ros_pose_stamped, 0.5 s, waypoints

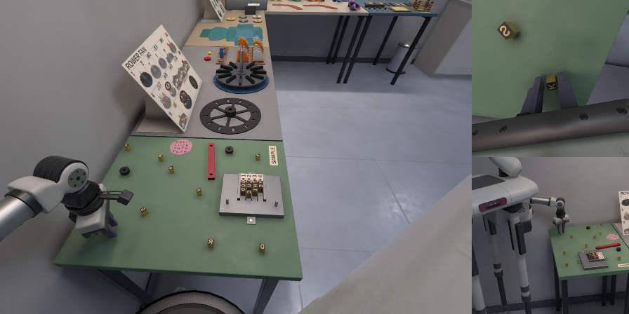R 632 106 30, -1 -1 -100, -98 19 0, 22. Base. Camera 239 -41 574, 60 -35 -72, -51 -86 0
pose: {position: {x: 0.6321, y: 0.1064, z: 0.0298}, orientation: {x: 0.635, y: -0.773, z: 0.001, w: 0.004}}
gripper: {position: 0.0225}
base: {forward: 0.0000, left: 0.0000, turn_left: 0.000}

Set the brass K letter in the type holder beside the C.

pose: {position: {x: 0.6321, y: 0.1063, z: 0.0345}, orientation: {x: 0.635, y: -0.773, z: 0.001, w: 0.004}}
gripper: {position: 0.0098}
base: {forward: -0.0001, left: -0.0001, turn_left: 0.000}
